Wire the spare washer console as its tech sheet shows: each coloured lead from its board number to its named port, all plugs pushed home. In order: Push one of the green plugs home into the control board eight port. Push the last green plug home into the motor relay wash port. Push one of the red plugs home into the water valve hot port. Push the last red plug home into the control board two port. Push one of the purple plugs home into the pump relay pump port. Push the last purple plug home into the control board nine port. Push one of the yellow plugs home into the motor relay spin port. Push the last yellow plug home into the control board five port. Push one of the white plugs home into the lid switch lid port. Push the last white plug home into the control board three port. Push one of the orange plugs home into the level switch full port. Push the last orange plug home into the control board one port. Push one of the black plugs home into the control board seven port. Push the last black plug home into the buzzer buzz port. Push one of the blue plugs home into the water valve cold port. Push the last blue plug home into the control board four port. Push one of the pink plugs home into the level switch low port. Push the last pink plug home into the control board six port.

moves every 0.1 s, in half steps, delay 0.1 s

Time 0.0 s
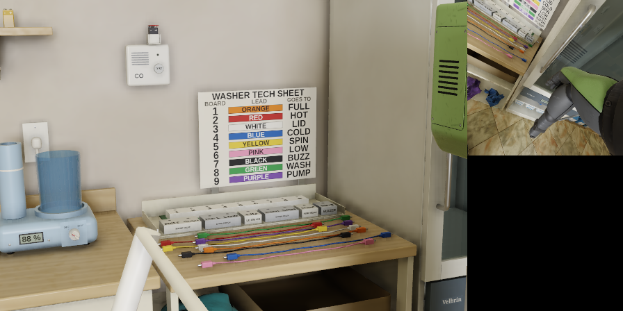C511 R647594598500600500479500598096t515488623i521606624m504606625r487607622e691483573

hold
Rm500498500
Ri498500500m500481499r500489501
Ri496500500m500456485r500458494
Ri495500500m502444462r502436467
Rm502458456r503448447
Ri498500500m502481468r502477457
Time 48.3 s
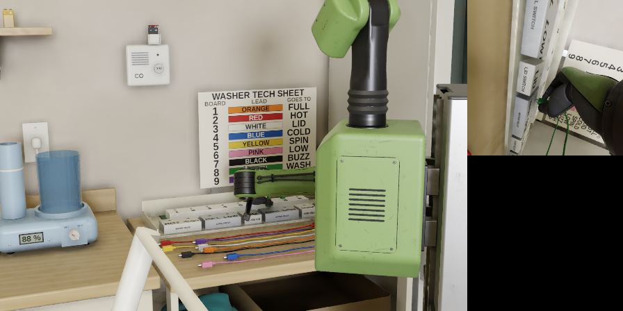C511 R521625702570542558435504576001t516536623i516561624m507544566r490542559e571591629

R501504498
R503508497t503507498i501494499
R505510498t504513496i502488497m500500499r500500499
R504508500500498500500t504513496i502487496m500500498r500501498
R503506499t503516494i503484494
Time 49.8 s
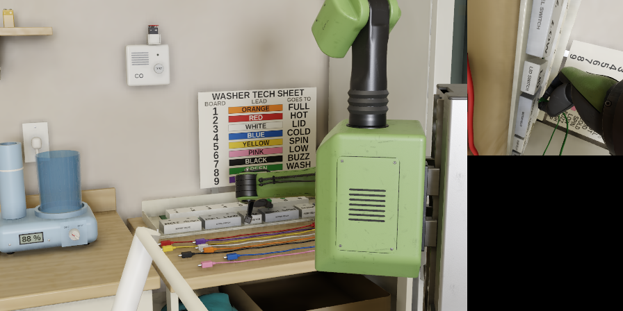C511 R521626701570542558434504575000t518538623i516559625m507545563r490543556e571591629

hold
hold
hold
R500502500
R500500500
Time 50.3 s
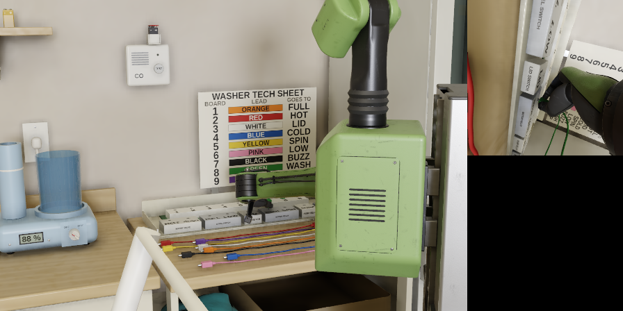C511 R521626701570542558434504575000t518538623i516559625m507545563r490543556e571591629

hold
hold
R498500499t502515494i503484494
Rt499500500i500499500
Rt500499500i500501500
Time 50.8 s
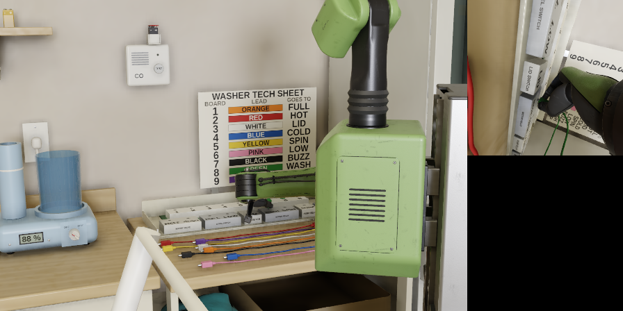C511 R521626701570542558435504575000t518537623i516560625m507545563r490543556e571591629

R500500500t500498500i500503500
Rt501498500i500503500
hold
Ri500501500
Rt499497500i500499500m500500502r500499502
Rt498496501i499500500m500499507r500499505
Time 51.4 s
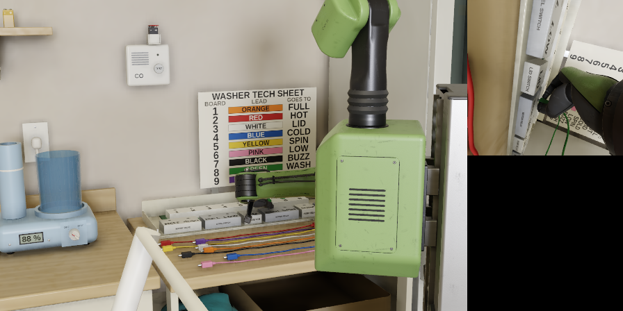C511 R521626701570542558435504575005t518534623i516564625m507545563r490543556e571591629

Rt497496501m500497505r500499505
R499494502t498497501i500501500m499499506r500499506
R497486503500502500500i500501500m499501504r500499505
R497486503m499501504r500499504
R497492501t499499500m500500502
